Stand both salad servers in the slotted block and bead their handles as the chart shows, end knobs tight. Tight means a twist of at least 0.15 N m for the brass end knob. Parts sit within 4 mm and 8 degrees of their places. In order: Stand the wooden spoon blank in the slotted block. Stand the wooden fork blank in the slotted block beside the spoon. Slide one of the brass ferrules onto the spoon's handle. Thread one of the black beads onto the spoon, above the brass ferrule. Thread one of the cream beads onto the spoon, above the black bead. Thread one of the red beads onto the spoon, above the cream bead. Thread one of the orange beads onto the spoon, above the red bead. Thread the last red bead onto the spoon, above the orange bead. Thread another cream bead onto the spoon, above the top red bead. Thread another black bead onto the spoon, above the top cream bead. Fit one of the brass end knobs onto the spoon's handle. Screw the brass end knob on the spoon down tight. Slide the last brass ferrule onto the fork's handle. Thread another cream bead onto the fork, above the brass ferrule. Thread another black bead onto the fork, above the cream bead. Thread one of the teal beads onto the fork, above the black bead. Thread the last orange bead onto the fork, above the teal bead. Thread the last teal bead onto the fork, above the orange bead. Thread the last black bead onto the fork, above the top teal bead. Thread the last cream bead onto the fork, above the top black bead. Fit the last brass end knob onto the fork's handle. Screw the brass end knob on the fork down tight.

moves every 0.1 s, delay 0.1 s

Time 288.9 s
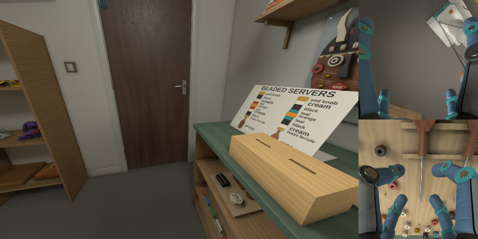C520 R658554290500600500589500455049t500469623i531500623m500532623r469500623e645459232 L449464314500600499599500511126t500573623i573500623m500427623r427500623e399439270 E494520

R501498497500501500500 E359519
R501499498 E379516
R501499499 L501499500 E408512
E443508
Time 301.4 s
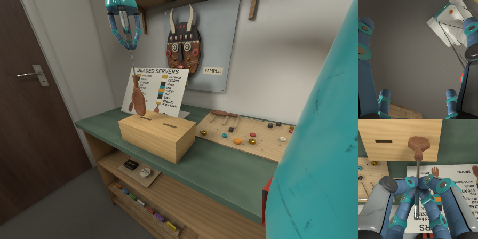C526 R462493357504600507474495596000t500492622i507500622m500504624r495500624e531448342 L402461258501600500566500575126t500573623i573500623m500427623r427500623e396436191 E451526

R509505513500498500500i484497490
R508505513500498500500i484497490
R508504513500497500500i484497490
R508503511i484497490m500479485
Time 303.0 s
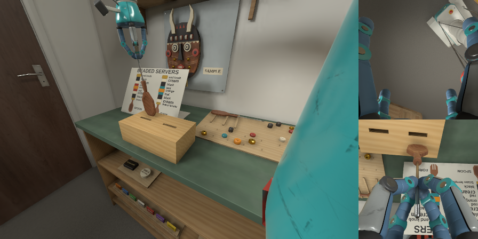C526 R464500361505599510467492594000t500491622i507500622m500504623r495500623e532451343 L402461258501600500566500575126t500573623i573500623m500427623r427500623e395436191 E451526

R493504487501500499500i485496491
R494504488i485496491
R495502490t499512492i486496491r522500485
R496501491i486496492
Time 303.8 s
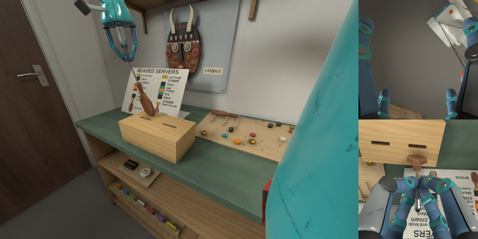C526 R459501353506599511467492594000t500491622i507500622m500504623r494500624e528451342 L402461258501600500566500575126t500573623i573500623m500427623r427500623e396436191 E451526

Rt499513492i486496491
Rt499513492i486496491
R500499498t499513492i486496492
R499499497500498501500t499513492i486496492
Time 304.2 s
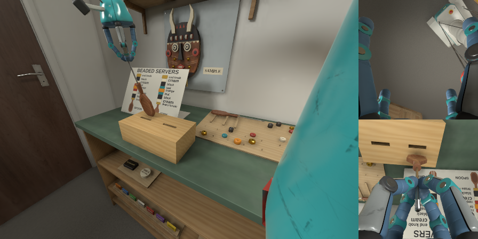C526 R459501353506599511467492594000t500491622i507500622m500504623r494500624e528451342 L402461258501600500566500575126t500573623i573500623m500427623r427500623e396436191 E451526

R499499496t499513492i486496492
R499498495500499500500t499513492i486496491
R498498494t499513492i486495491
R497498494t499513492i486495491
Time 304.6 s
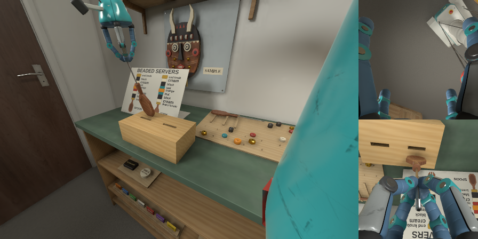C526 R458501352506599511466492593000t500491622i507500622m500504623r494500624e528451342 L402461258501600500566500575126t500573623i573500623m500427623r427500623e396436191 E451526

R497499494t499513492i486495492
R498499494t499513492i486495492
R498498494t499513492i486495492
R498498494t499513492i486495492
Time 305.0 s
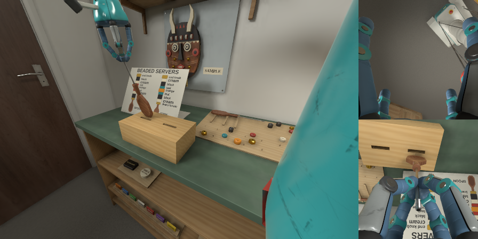C526 R457502349506599511466492593000t500491622i507500623m500504623r494500624e526451341 L402461258501600500566500575126t500573623i573500623m500427623r427500623e396436191 E451526

R498499494t499513492i486495492
R497499494t499513492i486495492
R497499494t499513491i486495491
R498499494t499514491i486495491
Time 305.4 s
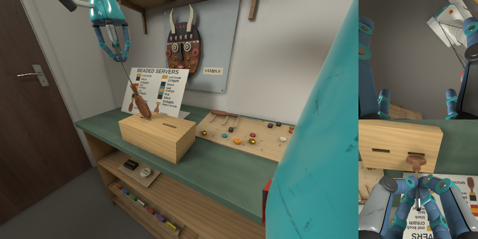C526 R455502347506599511465492593000t500491622i507500623m500504623r494500624e525451341 L402461258501600500566500575126t500573623i573500623m500427623r427500623e396436191 E451526

R498499495t499513491i486495491
R499498496t499513492i486495492
Rt499513492i487495492
Rt499513492i487495492
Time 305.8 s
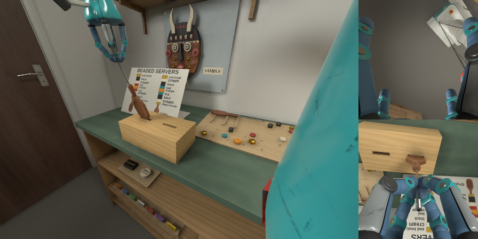C526 R454502345506599511465492593000t500491622i507500623m500504623r494500624e524451340 L402461258501600500566500575126t500573623i573500623m500427623r427500623e396436191 E451526

Rt499513492i486495492
Rt499513492i487495492
Rt499513492i487495492
R501499499t499513492i487495492
R502500500499499500500t499514492i487495492
R504500502498499501500t499513492i487495492
R506497506496500503500t499514491i487495492
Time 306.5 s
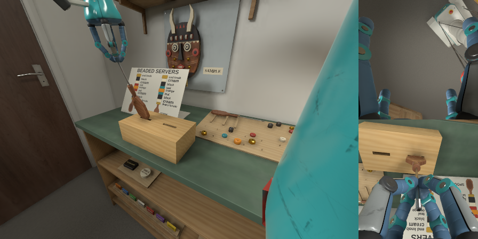C526 R455502345506599510465492593000t500491622i507500623m500504623r494500624e525451341 L402461258501600500566500575126t500573623i573500623m500427623r427500623e396436191 E451526

R507495509495500503500t499514491i487494492
R508495511494500504500t499514491i487494492
R508496513494500504500t499513492i487494492
R509497514493500504500t499513492i487494492
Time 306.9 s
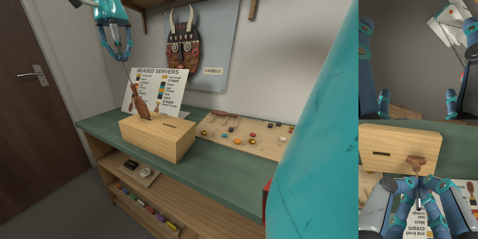C526 R457501350500600503465498594000t500491622i507500623m500504623r494500624e530452343 L402461258501600500566500575126t500573623i573500623m500427623r427500623e396436191 E451526

R509497514493500504500t499514491i487494492e512502504
R509498513493500504500t499514491i487494492e512501503
R509499513493500504500t499514491i487494492e511506504
R509501514493500504500t499513492i487494492e510508504
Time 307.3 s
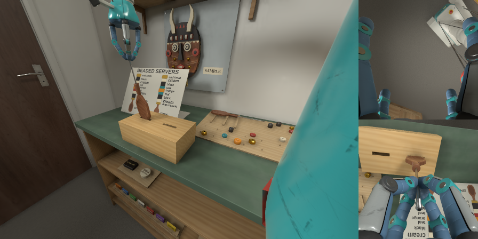C526 R460500355495600494465504594000t500491622i507500623m500504623r494500624e534453344 L402461258501600500566500575126t500573623i573500623m500427623r427500623e396436191 E451526

R509503513494500504500t499513492i487494492
R508505512494500504500t499514491i487494492
R506503508496500503500t499514491i487494492
R503501503t499514491i487494492
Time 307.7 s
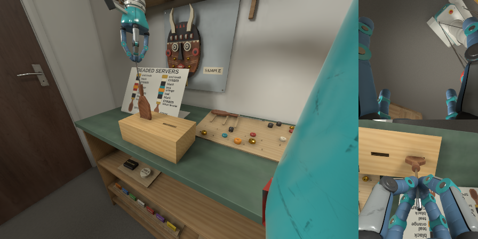C526 R464502361489598484465511593000t500491622i507500623m500504623r494500624e538456346 L402461258501600500566500575126t500573623i573500623m500427623r427500623e396436191 E451526

Rt499514491i487494492
Rt499513491i487494492
Rt499513491i487494492
R501501499t499513492i487494492
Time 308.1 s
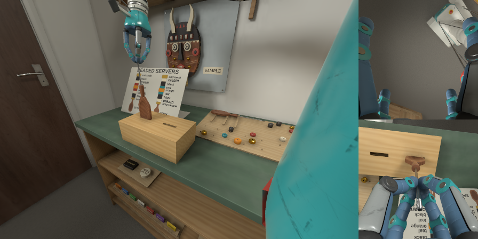C526 R464503362489598483465512593000t500491622i507500623m500504623r494500624e538457346 L402461258501600500566500575126t500573623i573500623m500427623r427500623e396436191 E451526

R500505499502500499500t499513492i487494492
R500509499504500497500t499513492i488494492
R500513498505499496500t499514491i488494492
R500516498505500496500t499514491i488494492
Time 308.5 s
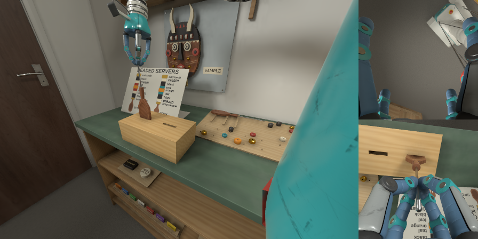C526 R464505362491599486465510593000t500491622i507500623m500504623r494500624e538457346 L402461258501600500566500575126t500573623i573500623m500427623r427500623e396436191 E451526

R501517499506500496500t499514491i488494493
R501516499506500497500t499514491i488494493
R500514498505500497500t499514491i488494493
R500511498504500497500t499514491i488494493
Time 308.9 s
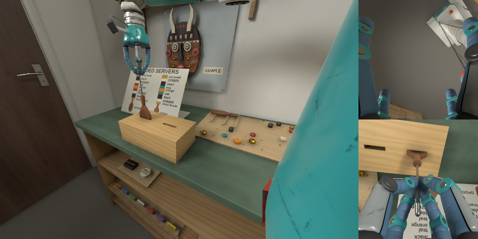C526 R464514362497600495465503594000t500492622i507500622m500504623r494500624e536459346 L402461258501600500566500575126t500573623i573500623m500427623r427500623e396436191 E451526

R500508499504500498500t499514491i488494493
R501505499503500499500t499514491i488494493
Rt499513492i488494493
Rt499513492i488494493
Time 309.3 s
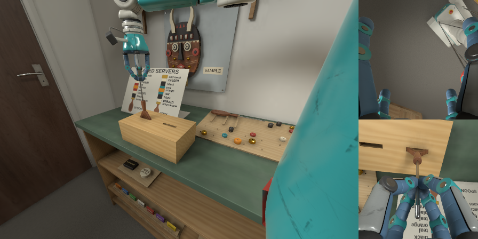C526 R464517361500600500465500594000t500492622i507500622m500504623r494500624e535460346 L402461258501600500566500575126t500573623i573500623m500427623r427500623e396436191 E451526

Rt498513492i488494493
Rt498513492i488494494
Rt499507496i494497497m500489494r512500493
Rt500499500i499500500m500499500r501500500
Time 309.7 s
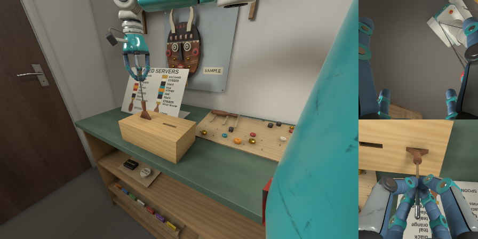C526 R464517361500600500465500594000t500492622i507500622m500504623r494500624e535460346 L402461258501600500566500575126t500573623i573500623m500427623r427500623e396436191 E451526

R501493500t500498500i501500500m500501500r499500500
R501484500t500497500i503500500m500502500r498500500
R500472499500500500500t500497499i504500499m500504499r496500499
R501463499t500492500i508500500m500512499r488500499
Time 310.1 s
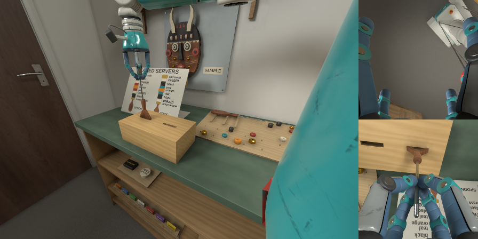C526 R464513361500600500465500594004t500488622i509500623m500506624r492500625e535458346 L402461258501600500566500575126t500573623i573500623m500427623r427500623e396436191 E451526

R508461501500502500500t500484501i516500501m500520500r481500499
R520465505500506500500t500481501i520500501m500523500r478500499
R533475510500511500500t500487501r484500500e528487501
R544488513500514500500t500494500i510500500e538491502
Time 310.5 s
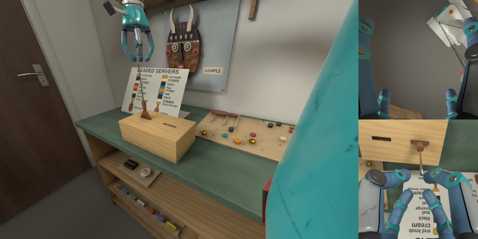C526 R468500363500600500469500595033t500475623i522500623m500522623r477500623e538453345 L402461258501600500566500575126t500573623i573500623m500427623r427500623e396436191 E451526

R551500515500514499500
R552507516500513500500
R546510514500513500500
R535510510500515500500
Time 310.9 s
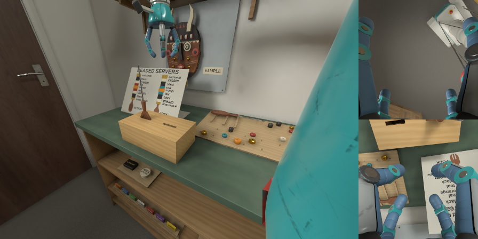C526 R488499369500600500489500599049t500469623i531500623m500531623r469500623e556451346 L402461258501600500566500575126t500573623i573500623m500427623r427500623e396436191 E451526

R530512509500517499500
R533516510500518499500
R539520512500518500500
R545523513500519500500
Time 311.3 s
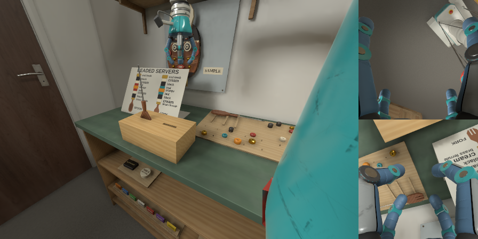C526 R503505374501600500513500599049t500469623i531500623m500532623r468500623e569453344 L402461258501600500566500575126t500573623i573500623m500427623r427500623e396436191 E451526

R547524514500519500500
R546524514500518500500
R546525514500518500500
R547525514500519500500
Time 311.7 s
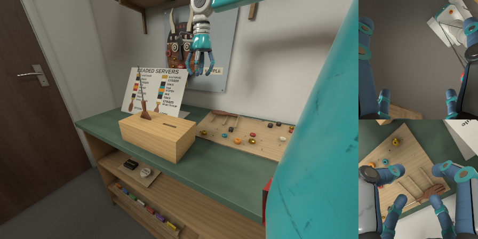C526 R522516380500600500540500592049t500469623i531500623m500532623r468500623e583455340 L402461258501600500566500575126t500573623i573500623m500427623r427500623e396436191 E451526

R547524514500519500500
R547524514501518500500
R547524514501518500500
R547524515500518500500
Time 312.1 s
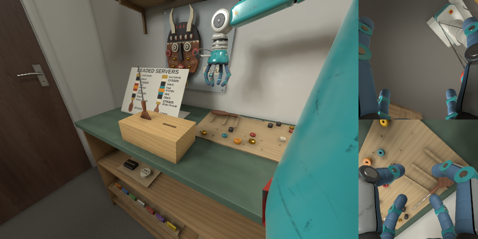C526 R543527386500600500564500577049t500469623i531500623m500532623r468500623e592457336 L402461258501600500566500575126t500573623i573500623m500427623r427500623e396436191 E451526

R546525515500518500500
R546525514500519500500
R546524514500519500500
R545523514500517500500
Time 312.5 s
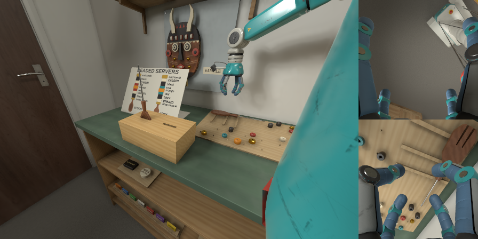C526 R563538393500600500583500556049t500469623i531500623m500532623r468500623e595458334 L402461258501600500566500575126t500573623i573500623m500427623r427500623e396436191 E451526

R540521512500515500500
R534518510501514500500
R527514508501511500500e495506505
R522510507500509500500
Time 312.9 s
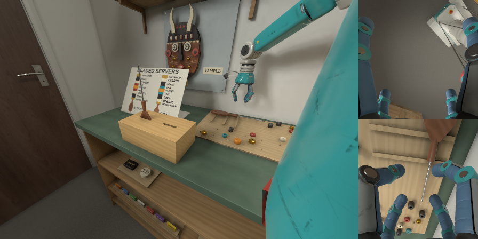C526 R581548398500600500594500535049t500469623i531500623m500532623r468500623e595462335 L402461258501600500566500575126t500573623i573500623m500427623r427500623e396436191 E451526

R514506505500506500500
hold
hold
hold
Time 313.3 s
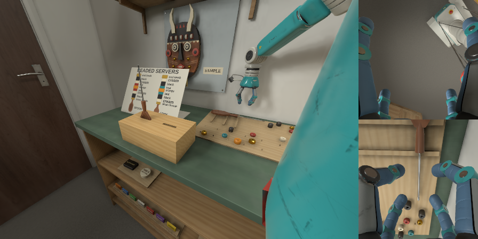C526 R587551400500600499597500526049t500469623i531500623m500532623r468500623e593464337 L402461258501600500566500575126t500573623i573500623m500427623r427500623e396436191 E451526

R507505496t500508500i492500500m500492500r509500500
R515512491501500500500t500504500i497500500m500497500r503500500
R522518488t500505499i492500498m500492498r508500498
R524521486500501500500t500505500i495500500m500495500r506500500
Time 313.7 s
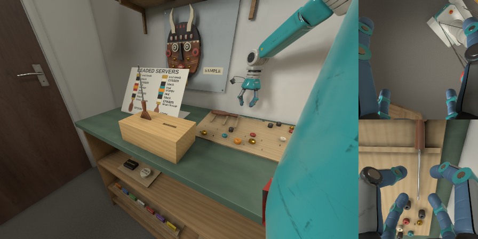C526 R590554399500600500597500526041t500473623i528500623m500528623r473500624e594464336 L402461258501600500566500575126t500573623i573500623m500427623r427500623e396436191 E451526

R523525487500501500500r505500500
R520527489i497500501m500497501r504500501
R514526493t500503500i496500500m500496500r503500500
R507523496t500503499i495500498m500495498r506500498
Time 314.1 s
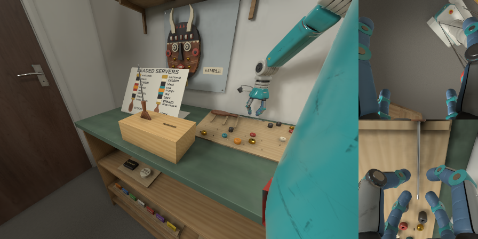C526 R600565393500600500597499525032t500478623i523500623m500523623r478500623e596467336 L402461258501600500566500575126t500573623i573500623m500427623r427500623e396436191 E451526

R503518498t500502500i498500500m500498500r501500500
R500513499t500503499i496500499m500496499r505500499
R500506500t500500501i500500501m500500501r499500501
R500501499
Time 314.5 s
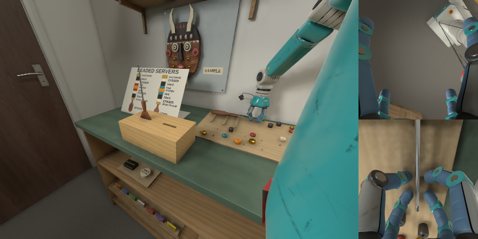C526 R601574392500600500597499525024t500481622i519500622m500519622r482500623e594473338 L402461258501600500566500575126t500573623i573500623m500427623r427500623e396436191 E451526

hold
hold
Rt500499500m500497500r503500500
Rt500498500
Rt500497500
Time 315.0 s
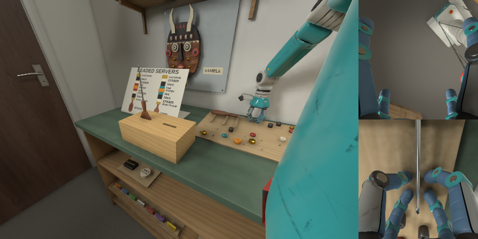C526 R602574392501600500597499525024t500480623i519500623m500517623r483500623e594473338 L402461258501600500566500575126t500573623i573500623m500427623r427500623e396436191 E451526

Rt500499500i499500500m500497500r503500500
hold
Rt500501500i499500499m500497500r503500500
hold
Rm500497500r503500500
Ri501500500
Ri501500501m500497500r503500500
hold
Rm500497500r503500500
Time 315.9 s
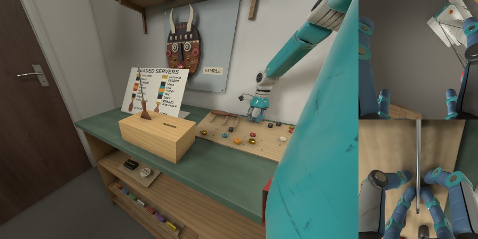C526 R602574392501600500597499525018t500480623i519500623m500512623r489500623e594473338 L402461258501600500566500575126t500573623i573500623m500427623r427500623e396436191 E451526

R500499500
R500496500500500501500m500497500r503500500
R500492500
R500485500m500497500r503500500
R499479501
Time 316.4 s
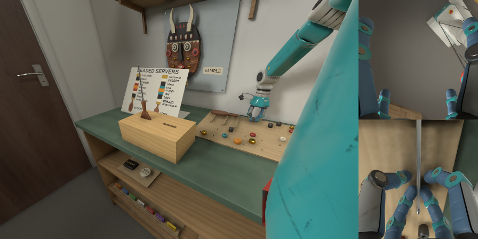C526 R601573392500600500597500525016t500480623i519500623m500509623r491500623e594472337 L402461258501600500566500575126t500573623i573500623m500427623r427500623e396436191 E451526

R498471502
R496466502500500501500i501500500
R493460504501501502500
R488456507501500502500
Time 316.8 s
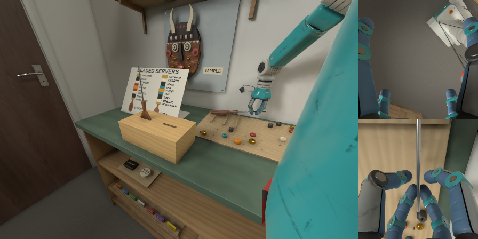C526 R600559393499600501597501525014t500480623i519500623m500507623r493500623e598463333 L402461258501600500566500575126t500573623i573500623m500427623r427500623e396436191 E451526

R484455509501500502500
R480455512501500503500
R476458514502500504500
R472460516503500504500
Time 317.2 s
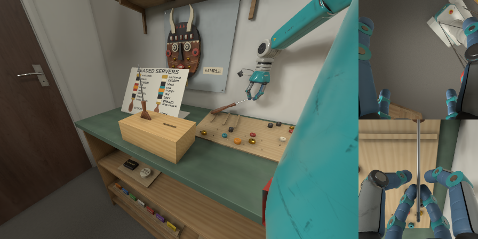C526 R593543397496600503597504525014t500480623i520500623m500507623r493500623e600458331 L402461258501600500566500575126t500573623i573500623m500427623r427500623e396436191 E451526

R469463518503500505500
R466467520503500505500
R465472521503500506500
R466477520503500506500
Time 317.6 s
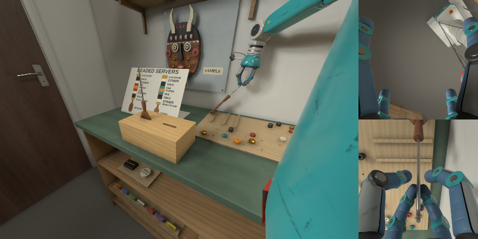C526 R578525407488599508596510525014t500480623i520500623m500507623r493500623e596458333 L402461258501600500566500575126t500573623i573500623m500427623r427500623e396436191 E451526

R469482519503500505500e482502512
R471487517503500505500
R476490514503500505500
R482494510503500504500
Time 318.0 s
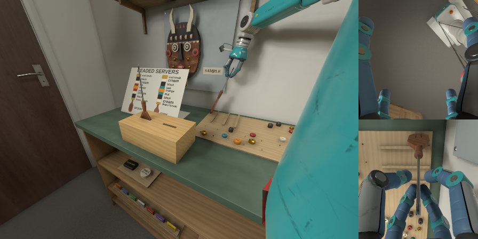C526 R565519414481597511595516526014t500480623i520500623m500507623r493500623e590459338 L402461258501600500566500575126t500573623i573500623m500427623r427500623e396436191 E451526

R490496506
hold
hold
hold
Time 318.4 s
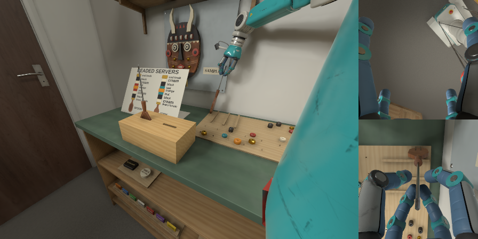C526 R560518417477596514595519526014t500480623i520500623m500508624r493500624e587460339 L402461258501600500566500575126t500573623i573500623m500427623r427500623e396436191 E451526

Rt500505500i495500500m500495499r505500499
Rr505500499
Rt500505500i495500500m500495499
Rt500505500i495500500
Rt500505500i495500500
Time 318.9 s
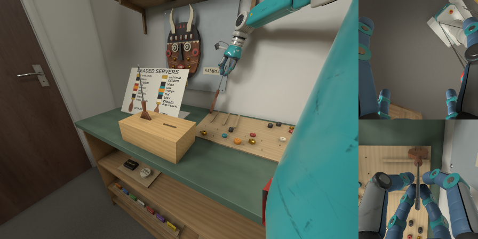C526 R560518417477596514595519526009t500484623i516500623m500507625r493500625e587460339 L402461258501600500566500575126t500573623i573500623m500427623r427500623e396436191 E451526

Rt500505500i495500500
Rt500505500i494500500
Rt500505500i494500500
Rt500505500i494500500
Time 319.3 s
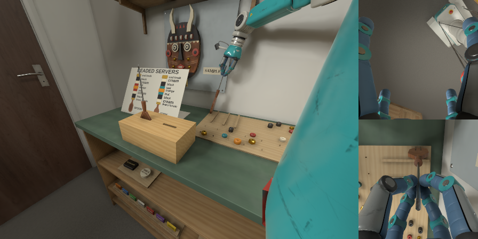C526 R560518417477596514595519526002t500490624i510500624m500506624r494500624e587460339 L402461258501600500566500575126t500573623i573500623m500427623r427500623e396436191 E451526

Rt500505497i492500495m500490495r509500495
Rt500509494i485500490m500483490r516500490
Rt500513491i480500485m500478485r522500485
Rt500513491
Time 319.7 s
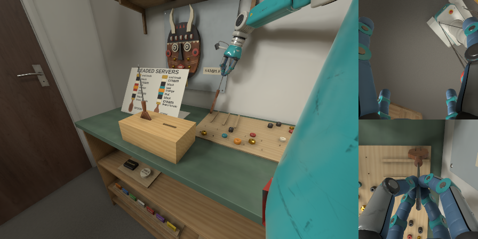C526 R560518417477596514595519526000t500492623i509500624m500505624r495500624e587460339 L402461258501600500566500575126t500573623i573500623m500427623r427500623e396436191 E451526

R500494499500500499500i481500487
R499485498499500499500t500512492i482500488
R494478493499500498500r520500486
R489477487499500498500
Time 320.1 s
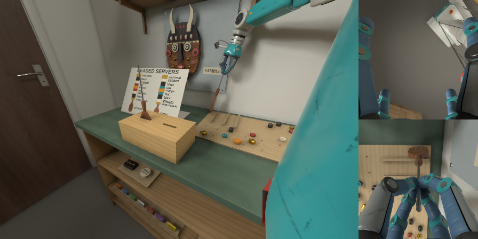C526 R560515417478597513595518526000t500492622i508500623m500505624r496500623e587459339 L402461258501600500566500575126t500573623i573500623m500427623r427500623e396436191 E451526

R489482486499497498500
R492489489498491498500
R489493488498486497500
R482492482499484497500
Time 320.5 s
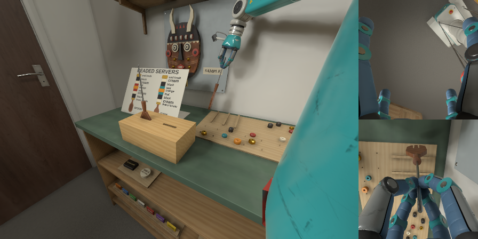C526 R555508411481598509593515534000t500493622i508500623m500505624r496500623e588456338 L402461258501600500566500575126t500573623i573500623m500427623r427500623e395436191 E451526

R478490475499485498500
R477489473499485498500
R477489474499485498500
R477489474500485498500
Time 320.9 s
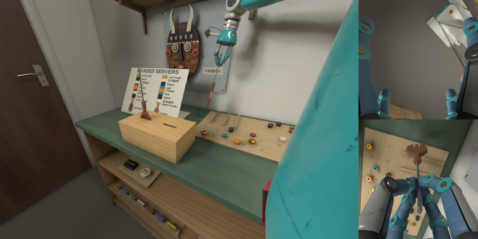C526 R546505403483598504585512552000t500493622i508500623m500505624r496500623e590455337 L402461258501600500566500575126t500573623i573500623m500427623r427500623e395436191 E451526

R476489474500485498500
R477489474500485497500
R478490475499485497500
R479491477499485498500
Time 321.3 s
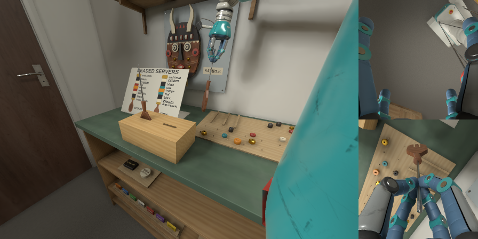C526 R536501392487599501571509570000t500493622i508500623m500505624r496500623e590454336 L402461258501600500566500575126t500573623i573500623m500427623r427500623e396436191 E451526

R480492479500485498500
R482492479501485497500
R482492479501485498500e493495502
R481493479500485498500
